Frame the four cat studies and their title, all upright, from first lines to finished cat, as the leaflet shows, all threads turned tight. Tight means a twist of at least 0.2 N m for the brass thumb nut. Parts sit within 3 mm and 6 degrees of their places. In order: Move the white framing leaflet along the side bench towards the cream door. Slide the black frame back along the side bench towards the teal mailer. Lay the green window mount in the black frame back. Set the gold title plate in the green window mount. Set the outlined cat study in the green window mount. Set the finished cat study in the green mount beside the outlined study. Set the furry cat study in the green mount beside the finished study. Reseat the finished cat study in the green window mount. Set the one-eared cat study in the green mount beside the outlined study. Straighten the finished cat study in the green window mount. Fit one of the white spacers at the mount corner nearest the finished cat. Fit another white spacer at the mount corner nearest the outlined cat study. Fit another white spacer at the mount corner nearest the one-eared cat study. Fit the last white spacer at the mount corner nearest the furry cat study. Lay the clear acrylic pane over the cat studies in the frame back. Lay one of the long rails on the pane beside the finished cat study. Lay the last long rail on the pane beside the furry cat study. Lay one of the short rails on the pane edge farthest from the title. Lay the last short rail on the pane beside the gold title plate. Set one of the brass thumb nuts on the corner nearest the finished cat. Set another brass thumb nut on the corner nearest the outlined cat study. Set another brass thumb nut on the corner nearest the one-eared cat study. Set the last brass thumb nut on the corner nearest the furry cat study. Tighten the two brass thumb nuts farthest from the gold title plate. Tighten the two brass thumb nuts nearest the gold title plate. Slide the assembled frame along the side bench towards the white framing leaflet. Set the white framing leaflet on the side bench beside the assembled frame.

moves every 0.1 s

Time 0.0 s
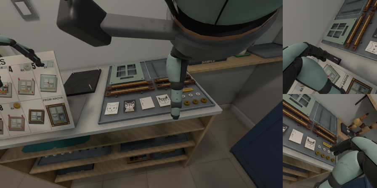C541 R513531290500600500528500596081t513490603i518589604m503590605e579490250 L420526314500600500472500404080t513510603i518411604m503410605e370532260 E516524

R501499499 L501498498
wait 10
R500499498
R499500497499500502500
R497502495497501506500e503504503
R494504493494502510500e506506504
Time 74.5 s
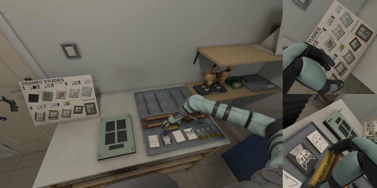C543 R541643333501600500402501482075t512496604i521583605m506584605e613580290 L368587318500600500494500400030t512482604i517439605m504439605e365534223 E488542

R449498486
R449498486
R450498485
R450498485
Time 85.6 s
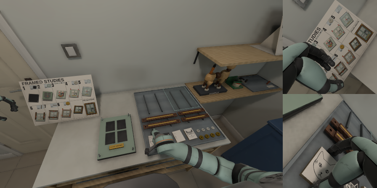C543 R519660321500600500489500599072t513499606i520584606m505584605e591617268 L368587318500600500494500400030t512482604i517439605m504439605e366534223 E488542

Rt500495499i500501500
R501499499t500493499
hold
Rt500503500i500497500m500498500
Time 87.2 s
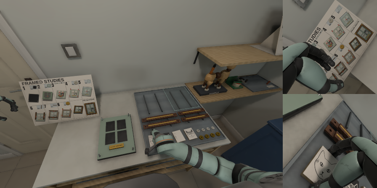C543 R519658321500600500489500599065t513500605i520578605m505578605e591617268 L368587318500600500494500400030t512482604i517439605m504439605e366534223 E488542

R500470500m500493500e498500504
R498467501e493502505
R487470506
R475477513500499500500
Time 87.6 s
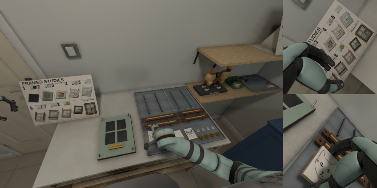C543 R516645323500600500489500599065t513500605i520578605m506578605e587618271 L368587318500600500494500400030t512482604i517439605m504439605e365534223 E488542

R465487519
R458495522500498500500
R455498523501498500500e460496528
R456498523501498500500e462492529
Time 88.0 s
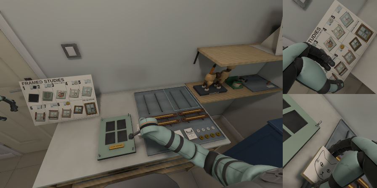C543 R502642331500600499487501599065t513500605i520578605m506578605e569619282 L368587318500600500494500400030t512482604i517439605m504439605e366534223 E488542

R456498523501498501500
R456499522500498501500
R456498522500497501500
R457500522
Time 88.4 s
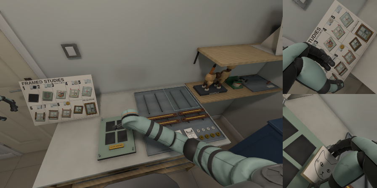C543 R482642341501600499484501599065t513500605i520578605m506578605e552613292 L368587318500600500494500400030t512482604i517439605m504439605e366534222 E488542

R465509519501498501500t502514501i499494501
R475517514e479485513
R488522507
R498521502
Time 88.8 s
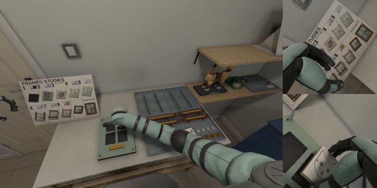C543 R468649349500600500481501598065t514501605i520579605m505578605e542608298 L369587318500600500494500400030t512482604i517439605m504439605e366533222 E488542

R502513500
R502504499
Rt499513501i500493501
hold
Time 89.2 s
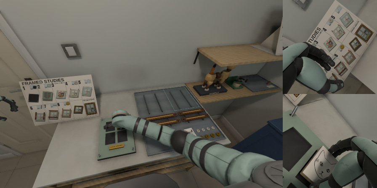C543 R467653349500600500481500598065t514501605i520579606m505578605e542608297 L369587318500600500494500400030t512482604i517439605m504439605e366534222 E488542

hold
hold
R502498500
R503498499
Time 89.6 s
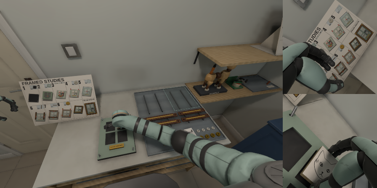C543 R468653349500600500481500598065t513500605i520578606m505578605e542608297 L369587318500600500494500400030t512482604i517439605m504439605e366534222 E488542

R502498499
hold
hold
hold
R501504499
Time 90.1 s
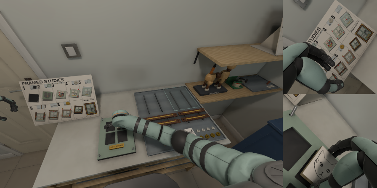C543 R468653349500600500481500598065t513500605i520578606m505578605e542608297 L369587318500600500494500400030t512482604i517439605m504439605e366534222 E488542

R501509499
R502509499
R501506499
hold
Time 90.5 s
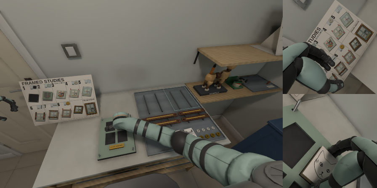C543 R468657349500600500481500598065t513500605i520578606m505578605e542608297 L369587318500600500494500400030t512482604i517439605m504439605e366534222 E488542

hold
R501499499
hold
Rt500510500i500495500m500495500
Rt500503500i500498500m500498500
Rt500499500i500501500m500501500
Rt500499500i500502500m500502500
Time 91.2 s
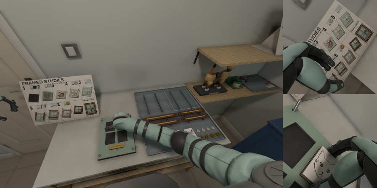C543 R468657349500600500481500598067t513499605i520579606m505578605e542608297 L369587318500600500494500400030t512482604i517439605m504439605e366534222 E488542

Rt500499500i500502500m500503500
Rt500498500i500503500m500503500
Rm500503500
Rm500503500
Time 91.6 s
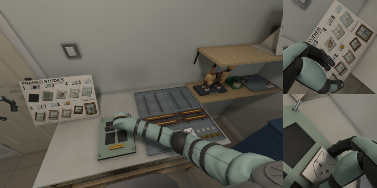C543 R468657349500600500481500598072t513497605i520582606m505581605e542608297 L369587318500600500494500400030t512482604i517439605m504439605e366534223 E488542

Rt500501500m500503500
hold
R501498499
R501491499
R501482499t500499500m500502500
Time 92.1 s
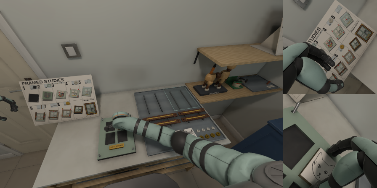C543 R468655349500600500481500598073t513497605i520583606m505584605e542608297 L369587318500600500494500400030t512482604i517439605m504439605e366534222 E488542

R502474499t500498500i500501500m500501500
R502470499t500497500i500502500e500496505
R501474499
R501480500
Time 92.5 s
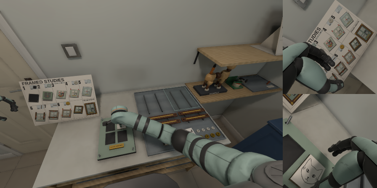C543 R468644349500600500481500598078t513494605i520585606m505585605e542607298 L369587318500600500494500400030t512482604i517439605m504439605e366534222 E488542

R501488500
R501495499
hold
hold
R512499496500493500500t500502500i500498500m500497500
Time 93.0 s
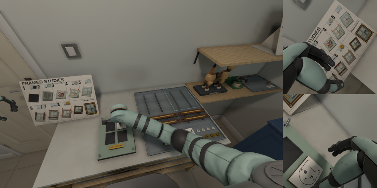C543 R468642349500600500481500598078t513494605i520585606m505585605e542607298 L369587318500600500494500400030t512482604i517439605m504439605e366534222 E488542

R524499492500486500500t500504500i500496500m500495500
R537499488500479500500i500496500m500495500
R545499486500473500500t499504500i500496500m500495500e564497504
R549498484500471500500t499500500i500501500m500499500e569489504
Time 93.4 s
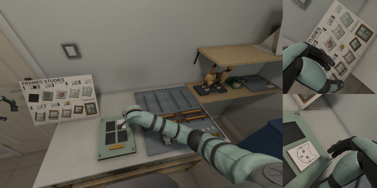C543 R479642345500600500458500591069t513498605i520580606m505580605e563608299 L369587318500600500494500400030t512482604i517439605m504439605e366534222 E488542

R550499483500470500500t500504500i500499500m500497500
R550499483499470500500t500501500m500499500
R550499483499470500500t500502500i500499500m500498500
R550498484499470500500t500507500i500497500m500496500
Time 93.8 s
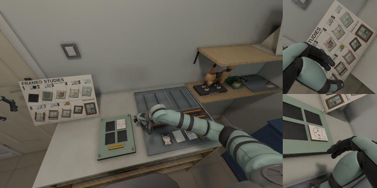C543 R500642338500600501423499563065t513501605i520579606m505577605e591599297 L368587318500600500494500400030t512482604i517439605m504439605e366533222 E488542

R551499483499469500500t500499500i500501500m500499500
R551499484499469500500t500504500i500498500m500498500
R550499485499470500500t500497499i500500499m500503500
R545499486500473500500
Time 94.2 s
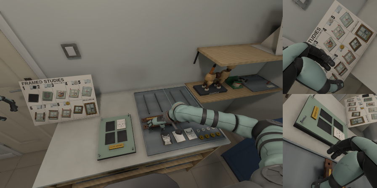C543 R524642329500600500401500517060t513504605i520577606m505575605e609583293 L368587318500600500494500400030t512482604i517439605m504439605e366534222 E488542

R539500488500477500500m500502500e518484487
R531508490499481500500t500499500
R523517492499486500500
R513522496500492499500
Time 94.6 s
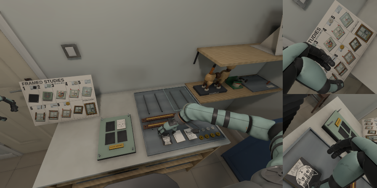C543 R537647325499600500401499488064t513501604i520578605m505578605e615580288 L368587318500600500494500400030t512482604i517439605m504439605e365534223 E488542

R505521498
R501512499500500500500
hold
Ri500500501
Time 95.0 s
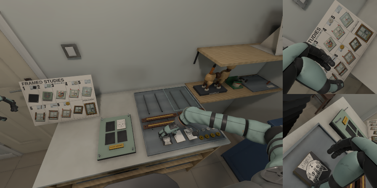C543 R539653325500600500401500486064t513501604i520578605m505578605e614583287 L368587318500600500494500400030t512482604i517439605m504439605e366534222 E488542

R501499499
R501500499
R500505499i500499500
R500511500500500499500
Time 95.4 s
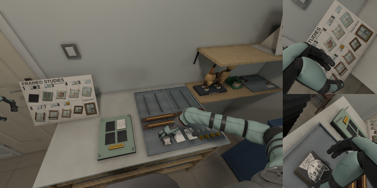C543 R539654325500600500401500486064t513501604i520578606m505578605e613584287 L368587318500600500494500400030t512482604i517439605m504439605e365534223 E488542

R500513500
R500512499
R500509499
R500506499
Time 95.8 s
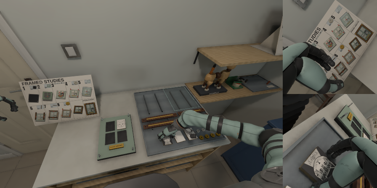C543 R538660325501600500401501486064t513501604i520577605m505578605e611587287 L368587318500600500494500400030t512482604i517439605m504439605e365534223 E488542

R501503499
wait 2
Rt500503500i500498500m500497500
Rt500506500i500496500m500495500
Ri500496500m500495500
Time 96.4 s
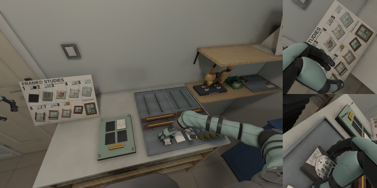C543 R539661325501600500401501486059t513504604i520576605m505575605e611588287 L368587318500600500494500400030t512482604i517439605m504439605e365534223 E488542

Rt500505500i500496500m500495500
Rt500505500i500496500m500495500
Rt500500501i500496500m500501500
Rt500503500i500499500m500499500
Rt500509500i500498500m500497500
Rt501515499i500495500m500493499
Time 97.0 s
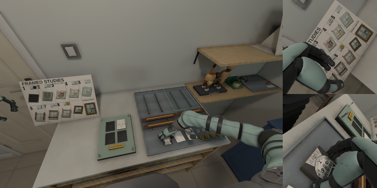C543 R539661325501600500401501486053t513507605i520572605m505572605e611588287 L368587318500600500494500400030t512482604i517439605m504439605e365534223 E488542

Rt501515499i499494500m500493499
R500497499i499493500m500492499
R500488499
R500478499
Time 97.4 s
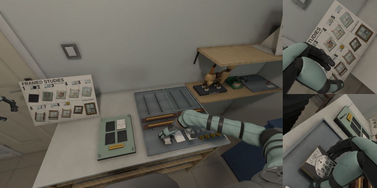C543 R538657325501600500401501486051t513508605i520572605m506572605e612587287 L368587318500600500494500400030t512482604i517439605m504439605e365534223 E488542

R500470499
R498467500
R487471500
R474476501
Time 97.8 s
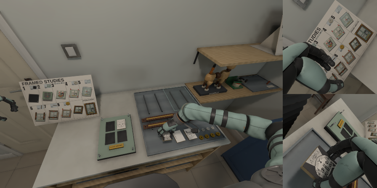C543 R534645325501600500401501486051t513508605i520572605m506572605e613580289 L368587318500600500494500400030t512482604i517439605m504439605e365534223 E488542

R462486501
R453495501500499500500
R450498502
R450498502500499501500
